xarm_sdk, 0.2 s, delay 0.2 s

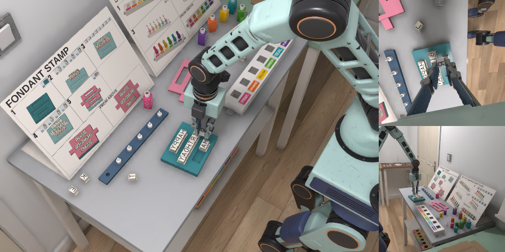R 418 138 88, 0 1 -100, -99 -17 -1, 18. Base. Camera 75 722 1156, 30 -45 -84, -83 -55 0
arm.set_servo_cartesian([417.6, 137.8, 88.5, -179.7, 0.4, -80.2])
arm.set_gripper_position(110)
base.move(0.0, 0.0, 0.0)

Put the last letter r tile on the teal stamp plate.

arm.set_servo_cartesian([401.8, 174.2, 65.2, -179.7, 0.5, -82.5])
arm.set_gripper_position(75)
base.move(-0.2, -0.1, 0.0)
